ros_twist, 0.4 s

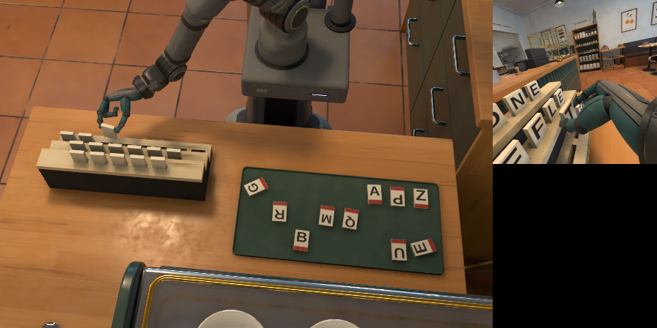R 373 -410 105, 84 -19 -50, -15 -98 12, 18, tips 15 18 105, 12 59 105, 6 38 53. Base. Camera 1171 23 1334, -51 -6 -86, -10 99 -1

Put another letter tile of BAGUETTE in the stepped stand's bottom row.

twist: {linear: {x: -0.002, y: -0.033, z: -0.050}, angular: {x: -0.02, y: -0.13, z: 0.27}}
gripper: {position: 0.003}
thumb: {thumb_x: -0.001, thumb_y: 0.001, thumb_z: 0.000}
index: {index_x: -0.001, index_y: 0.001, index_z: 0.000}
middle: {middle_x: 0.000, middle_y: 0.000, middle_z: 0.000}
cmd_vel: {linear: {x: 0.000, y: 0.000}, angular: {z: 0.000}}
